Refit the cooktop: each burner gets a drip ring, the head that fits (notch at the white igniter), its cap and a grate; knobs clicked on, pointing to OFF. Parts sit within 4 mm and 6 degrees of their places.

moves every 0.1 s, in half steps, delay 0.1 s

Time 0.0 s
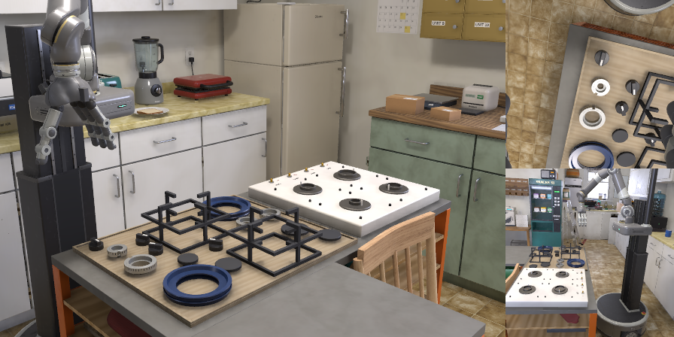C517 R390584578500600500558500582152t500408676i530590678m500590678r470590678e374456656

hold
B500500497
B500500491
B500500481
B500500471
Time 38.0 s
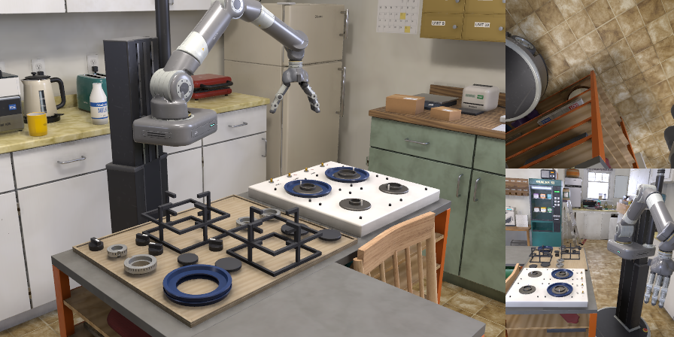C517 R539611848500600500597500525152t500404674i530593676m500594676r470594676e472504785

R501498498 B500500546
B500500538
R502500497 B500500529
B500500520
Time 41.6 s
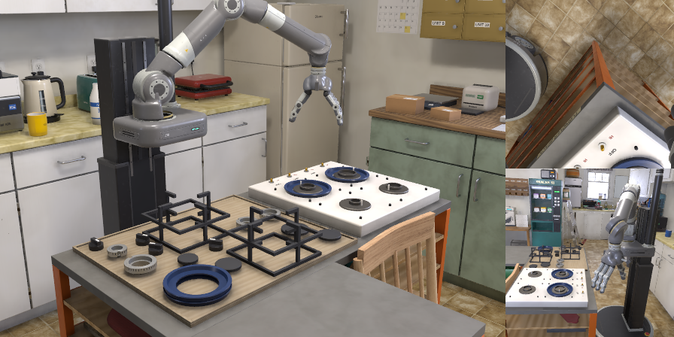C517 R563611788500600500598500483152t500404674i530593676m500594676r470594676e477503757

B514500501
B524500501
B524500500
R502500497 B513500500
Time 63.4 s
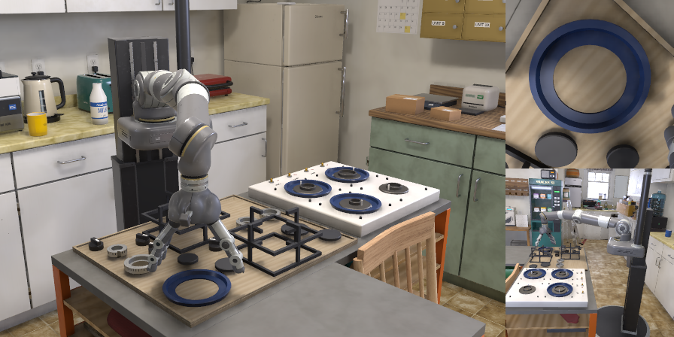C517 R468641531500600500402499518152t500404674i530594676m500594676r470594676e452560627

R499554497
R500546500
R501530498
R501514498
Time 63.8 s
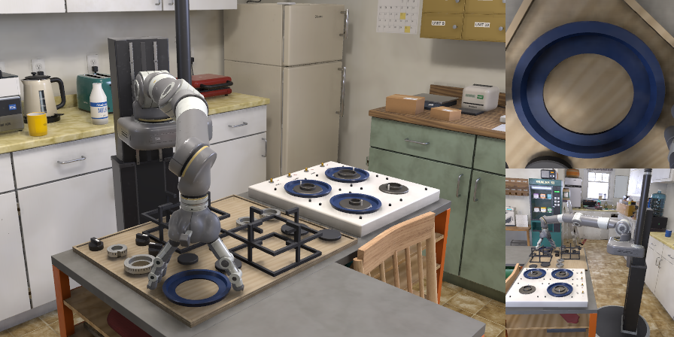C517 R468650530500600500402500518152t500404674i530594676m500594676r470594676e450566626

hold
R500500500
hold
Rt500503502i500495502m500496502r500494502
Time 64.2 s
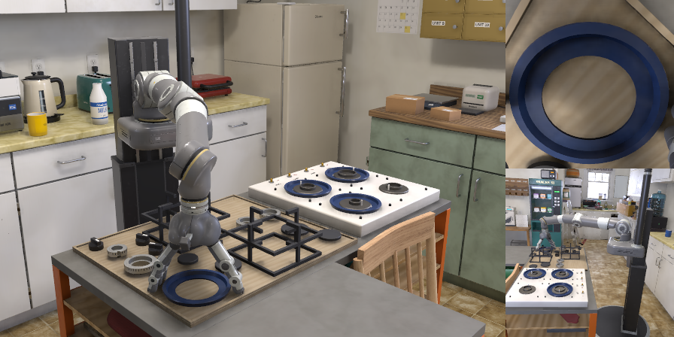C517 R468650530500600500402500518152t500404674i530594676m500594676r470594677e450566626

Rt500511502i500487502m500488502r500486502
Rt500512502m500488502
Ri500494500r500495500
Rt500498500i500495500m500501500r500495500
Rt500507503i500496501m500494502r500496501
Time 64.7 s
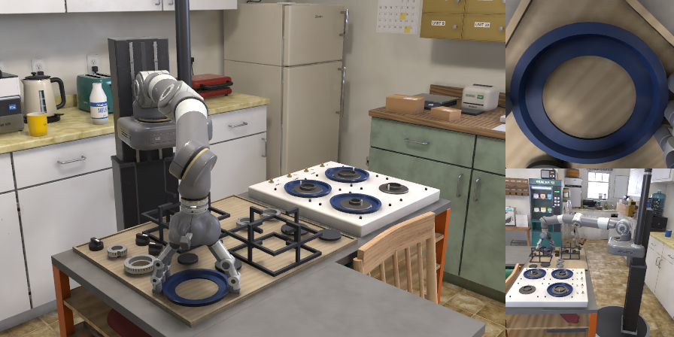C517 R468650530500600500402499518150t500412675i530583678m500586677r470583678e450566626

Rt500518506i500492503m500489504r500491503
Rt500527507i500489504m500485504r500489504
Ri500489503m500484504r500489503
Rt500524505i500488502m500482504r500489502
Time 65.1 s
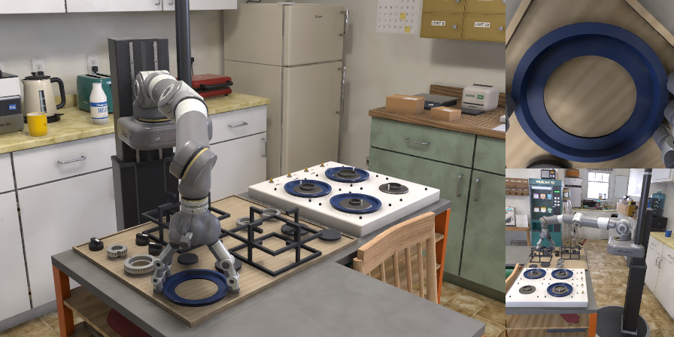C517 R468649530500600500402499518148t500415677i530581679m500586678r470579679e450566626

hold
Rr500491502
hold
R500504500
R499488502
R499464502
R502434501
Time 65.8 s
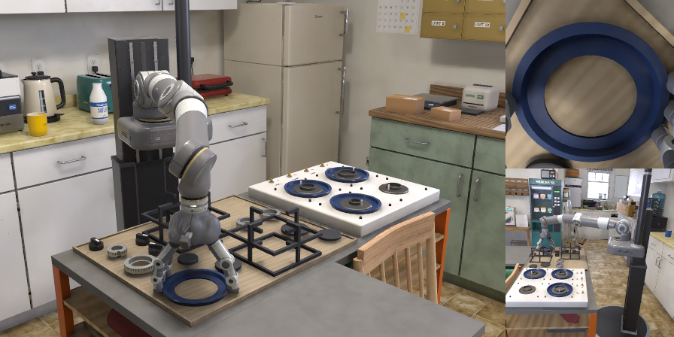C517 R468648530500600500402500518147t500415677i530580679m500585678r470578679e451563627

R500416500
R500406500
R497404501
R499404502
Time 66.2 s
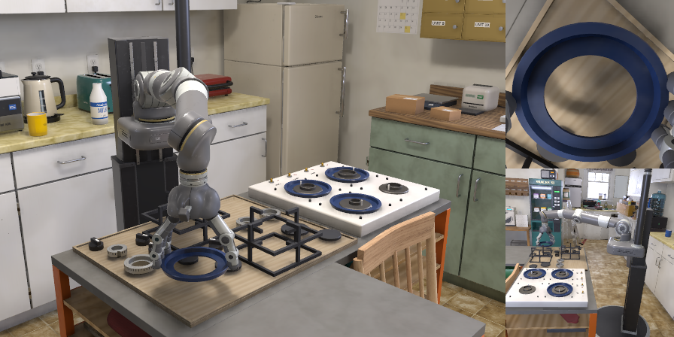C517 R468629530500600500402500518147t500415677i530580678m500585678r470578679e451554628

R499414502
R500434500
R499458502e464524483
R498482503e478516487
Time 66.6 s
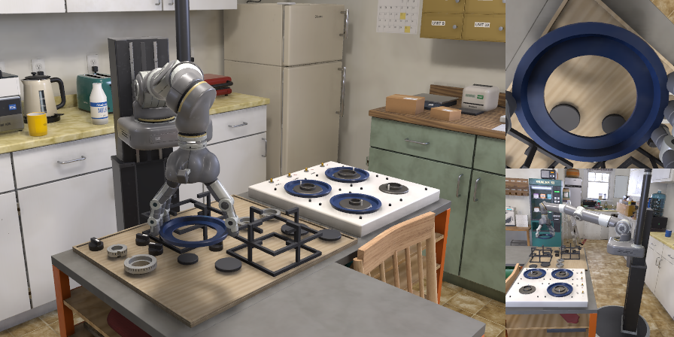C517 R468612530500600500402500518147t500415677i530580678m500585678r470578679e444554625

Re492506493
R501500503
Rt500523505i500488503m500481504
B500500498
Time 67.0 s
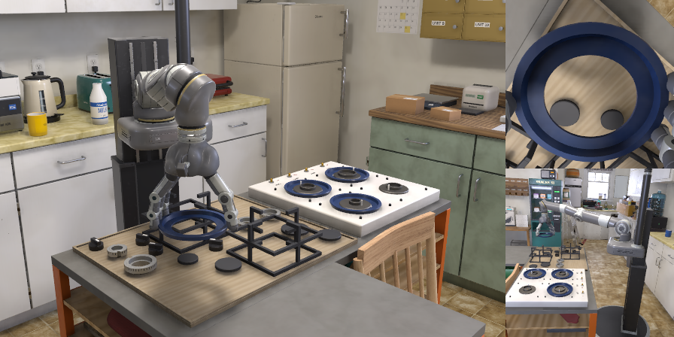C517 R468611531500600500402500518147t500415677i530580679m500585678r470578679e443555625

B500500490
B500500474
R496500500 B500500458
R492500498e492504498 B500500445
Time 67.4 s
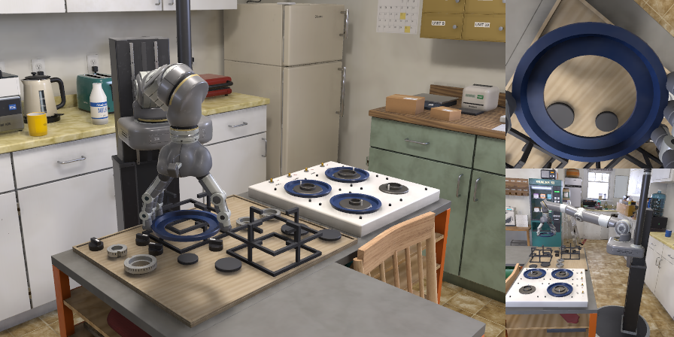C517 R458611528499600500403499523147t500414677i530580679m500585678r470578679e436555623

B500500438
B500500436
B500500441
B500500452
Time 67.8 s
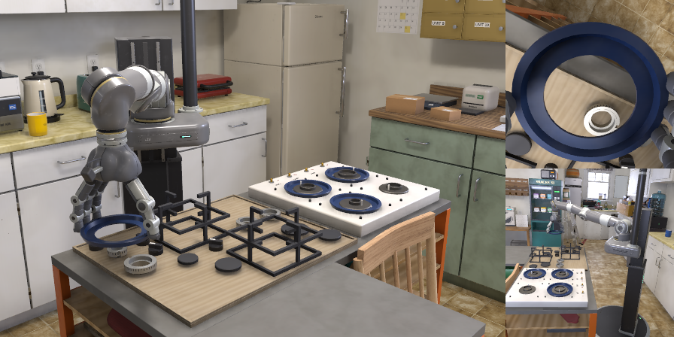C517 R418611522500600500409500541147t500414677i530580679m500585678r470578679e414556620

B500500467
R504498500 B500500484
R507498500 B493500496
B480500501
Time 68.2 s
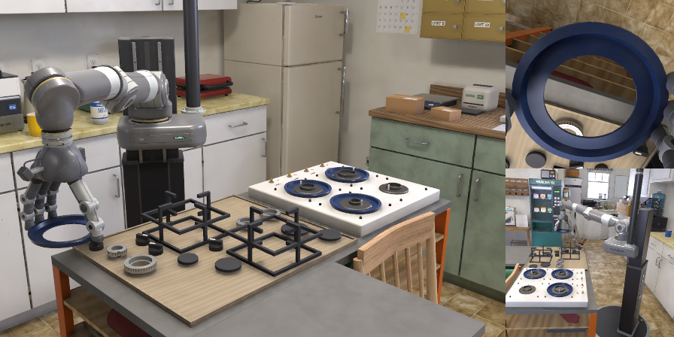C517 R401611522500600500412500548147t500414677i530580679m500585678r470578679e407556621

B464500501
B453500501
R498496503 B448500500
B450500500
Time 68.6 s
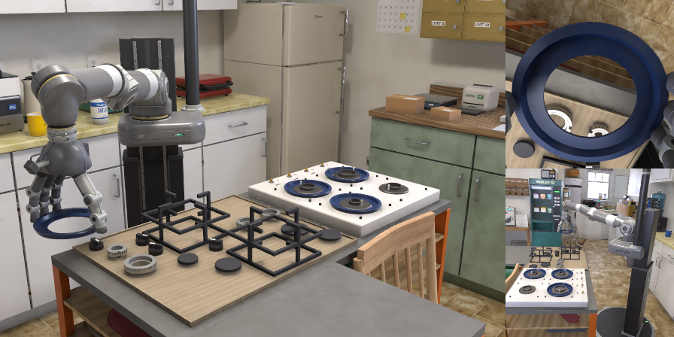C517 R399611539500600500412500548147t500414677i530580679m500585678r470578679e404555639

B457500500
B469500501
Rt500522504m500480504r500493501 B485500500
hold
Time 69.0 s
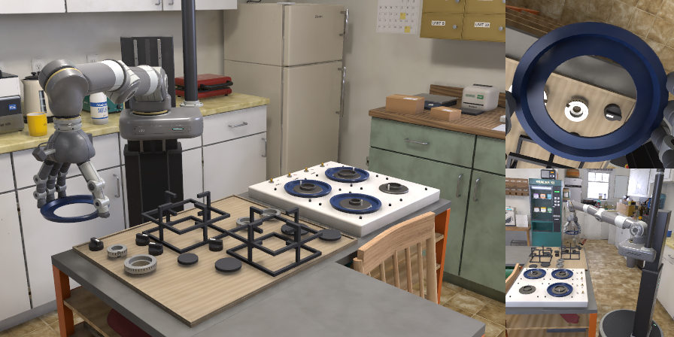C517 R396610556500600500412500548147t500414677i530580679m500585678r470578679e402555653

hold
hold
hold
hold
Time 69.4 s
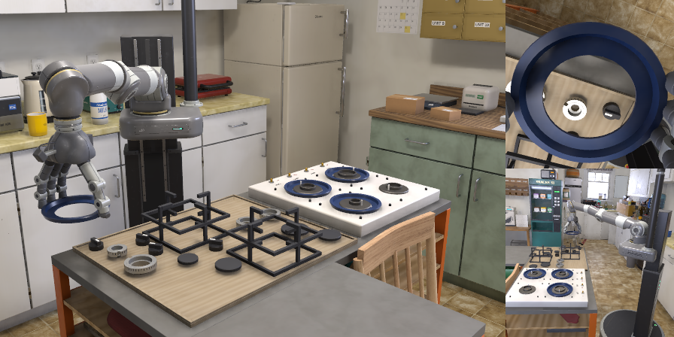C517 R396611555500600500412500548147t500414676i530579679m500584678r470577679e402555652

hold
B500500502
B500500510
B500500523
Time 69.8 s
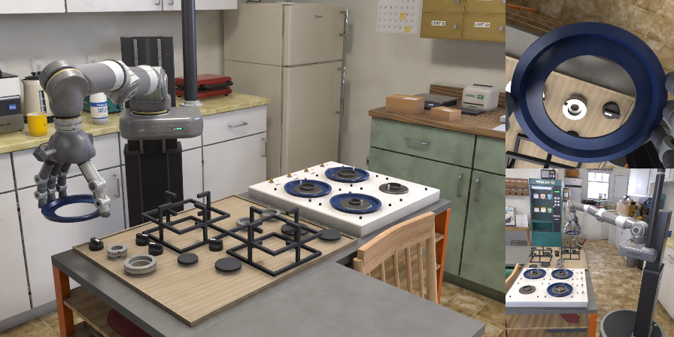C517 R397611555500600500412500548147t500414676i530579679m500584678r470577679e403555652

R504498500 B500500537
R506498501 B500500548
R504498500 B500500558
R503498499 B500500566
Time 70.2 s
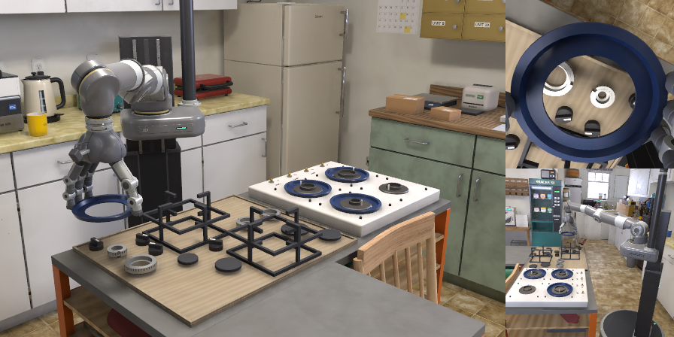C517 R423611556500600500407500537147t500414676i530579679m500584678r470577679e419555654

B500500571
R502498501 B500500574
B500500574
B500500571
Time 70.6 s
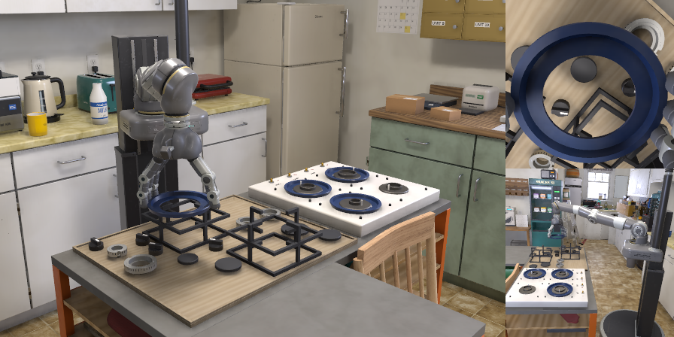C517 R474611567500600500401500513147t500414676i530579679m500584678r470577679e443555660

B500500566
B500500559
R498500499 B500500549
B500500537
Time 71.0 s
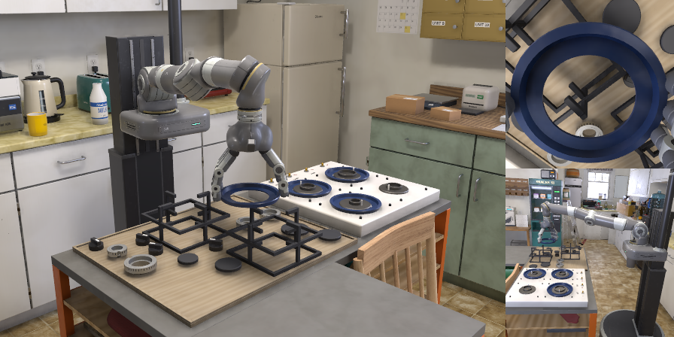C517 R508611583499600500400499494147t500414676i530579679m500584678r470577679e461556669

R497500498 B500500525
R497498498 B500500512
R495498497 B507500502
B521500499
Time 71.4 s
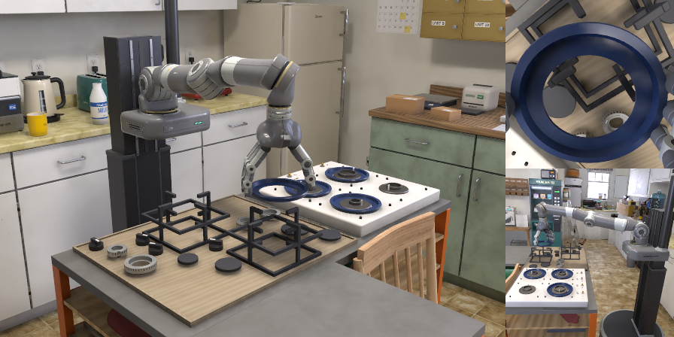C517 R516610587500600500401500490147t500414676i530579679m500584678r470577679e466556670

B536500499
B546500499
B548500499
B542500500
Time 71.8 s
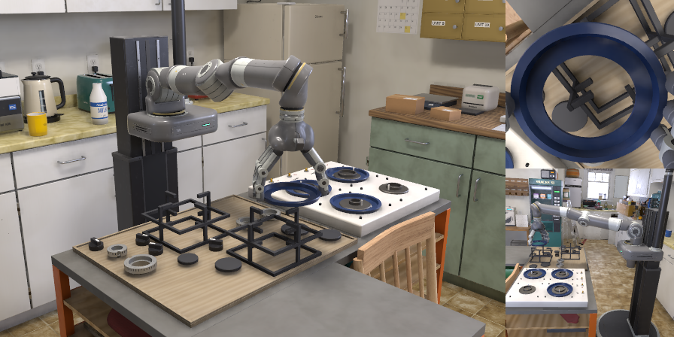C517 R527611576500600500401500490147t500414676i530579679m500584678r470577679e478556657

B530500500
B515500500
hold
hold
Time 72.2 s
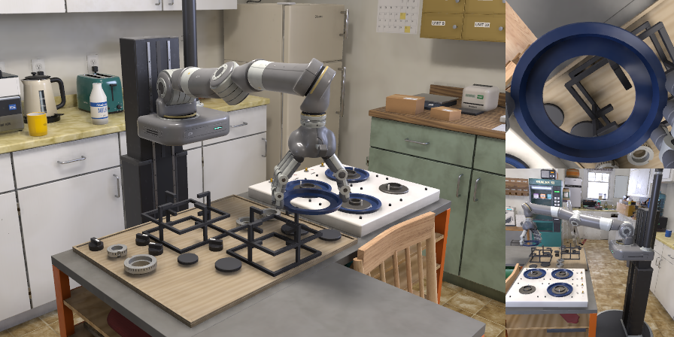C517 R535611568500600500401500490147t500414676i530579679m500584678r470577679e484556652

Ri500490502r500495501
hold
hold
hold
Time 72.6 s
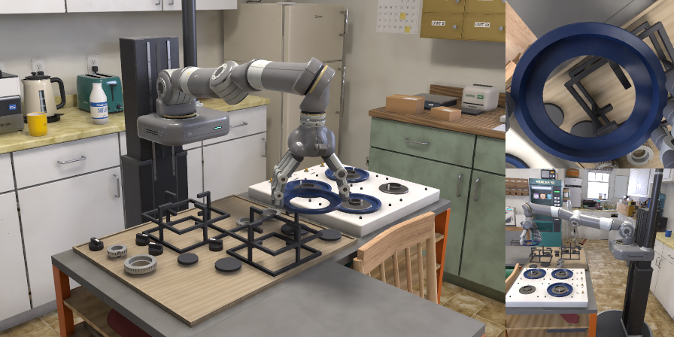C517 R535611568500600500401500490147t500414676i530579679m500584678r470577679e484556652

hold
hold
R499490502
R500478504
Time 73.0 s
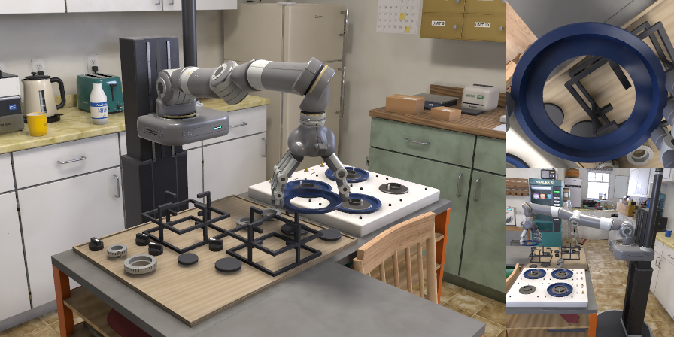C517 R535611568500600500401500490147t500414676i530579679m500584678r470577679e484555652

R504466509500498500500
R511462516e514470520
R523470528500496500500e538446541
R531482542500494500500
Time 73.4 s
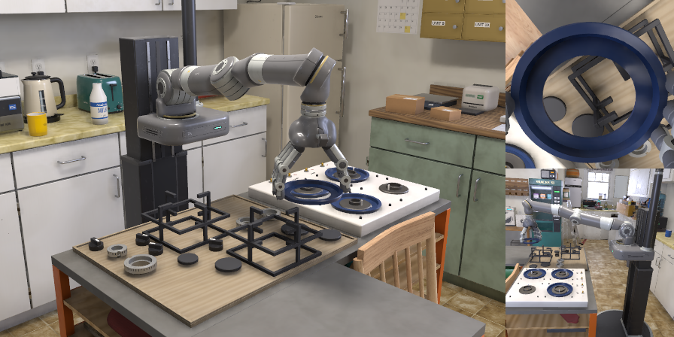C517 R536604570500600500401500489147t500414676i530579679m500584678r470577679e488548656

R535490551500494500500
R545496566499492502500
R555502579499490502500
R564508589499490502500m500480505
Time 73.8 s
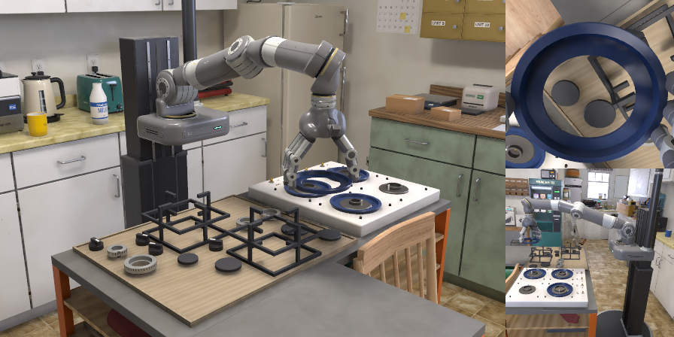C517 R547603585500600500402500482147t500414676i530579679m500584678r470577679e500534672

R563512590500490500500
R562514588500488500500
R562516588502488501500
R562520588502490501500
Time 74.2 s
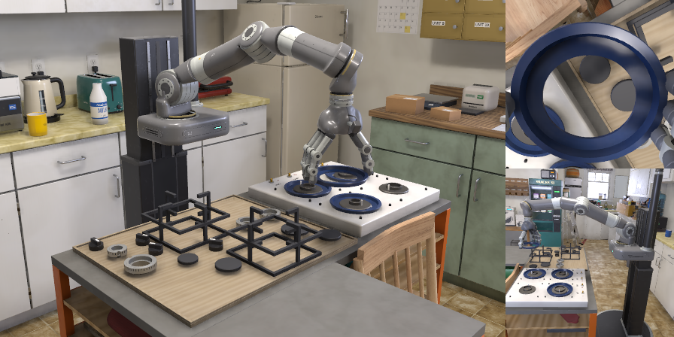C517 R559606603500600500403500475147t500414676i530579679m500584678r470578679e507528687

R563520586500490500500
R562518588500488500500
R560518587500488500500
R560520587500490500500
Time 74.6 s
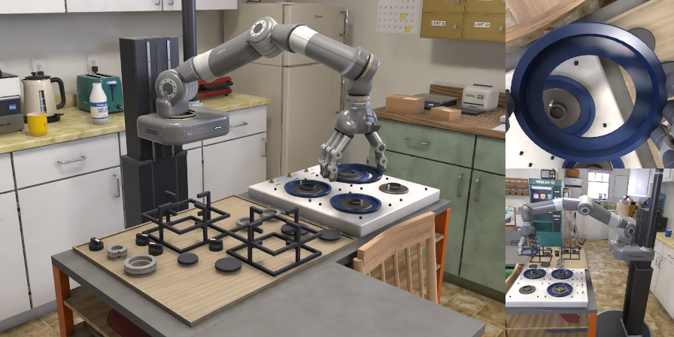C517 R575611624500600500406500465147t500414676i530579679m500584678r470577679e513526699

R560522587500490500500
R562522588500488500500
R562520588500488500500
R561520585500490500500
